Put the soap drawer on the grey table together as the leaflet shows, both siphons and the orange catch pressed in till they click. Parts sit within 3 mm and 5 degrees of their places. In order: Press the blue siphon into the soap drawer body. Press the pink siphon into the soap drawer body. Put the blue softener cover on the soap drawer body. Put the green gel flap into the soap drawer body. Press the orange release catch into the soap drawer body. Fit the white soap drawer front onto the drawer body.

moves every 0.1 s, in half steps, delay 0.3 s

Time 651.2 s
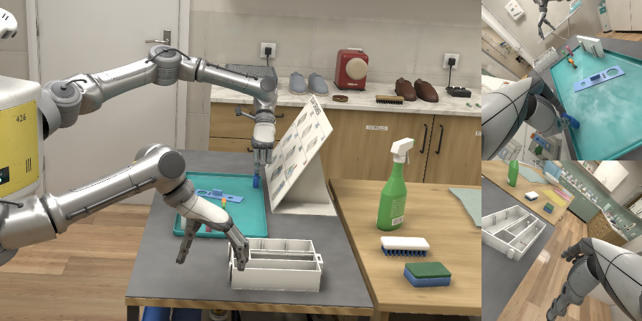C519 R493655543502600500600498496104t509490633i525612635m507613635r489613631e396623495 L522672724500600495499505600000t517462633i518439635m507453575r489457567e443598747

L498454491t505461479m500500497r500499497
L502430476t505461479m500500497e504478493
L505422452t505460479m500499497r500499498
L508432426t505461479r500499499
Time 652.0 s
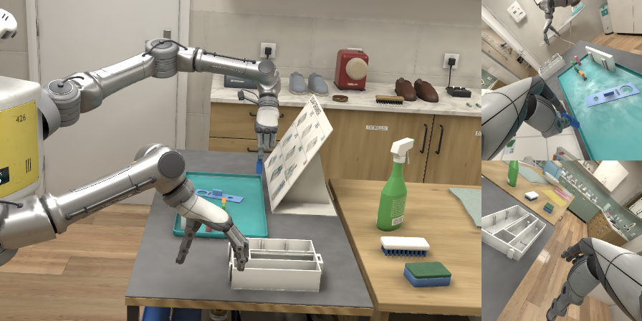C519 R493655543502600500600498496104t509490633i525612635m507613635r489613631e396623495 L524656713500600495499505600000t517462633i518439635m507452568r489454560e442592746

L514488390t505461479
L513492388t505461479
L513496388t505461479
L515496388t505461479
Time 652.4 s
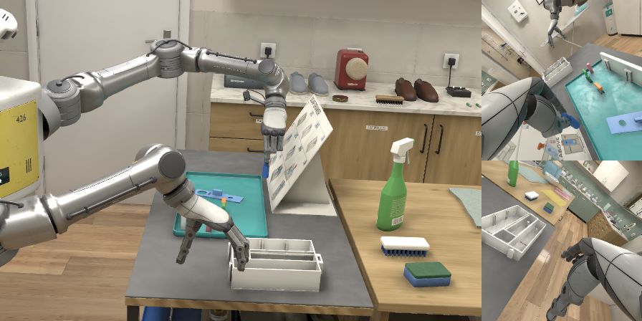C519 R493655543502600500600498496104t509490633i525612635m507613635r489613631e396623495 L528651691500600495498505600000t517462633i518439635m507452568r489454560e447591741

L515496388t505461479e547502441
L515496388t505461479e547500435
L515498388t505461479
L514498390t505461479
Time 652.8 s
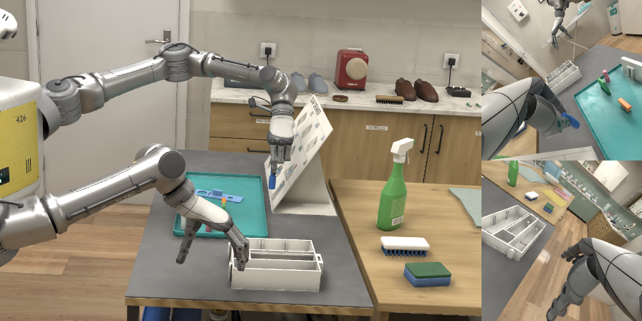C519 R493655543502600500600498496104t509490633i525612635m507613635r489613631e396623495 L532651668500600495498505600000t517462633i518439635m507452568r489454560e455592733

L513496388t505461479
L514496390t505461479e540504419
L514498390t505461479e538504412
R496498499 L515498388t505461479e535508408
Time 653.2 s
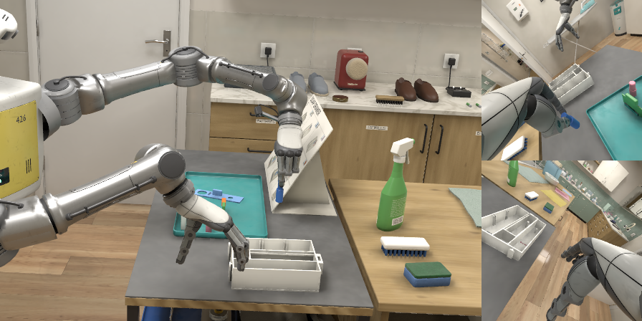C519 R493655543502600500600498496104t509490633i525612635m507613635r489613631e396623495 L535651645500600495498505600000t517462633i518439635m507452568r489454560e463592720

L513502388t505461479e531514405
L514502390t505461479e529514398
L514506390t505461479e524520391
L514508392500498498500t505461479e520522385
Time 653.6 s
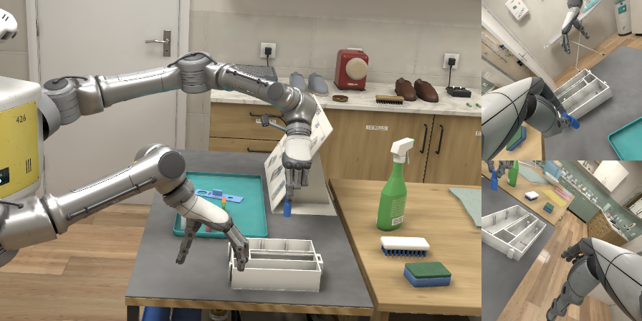C519 R493655543502600500600498496104t509490633i525612635m507613635r489613631e396623495 L539651622500600495498505600000t517462633i518439635m507452568r489454560e471593704

L512514400t505461479e513526388
L510518418t505461479e508528401
L505524444t505461479e504528425
L503522472t505461479
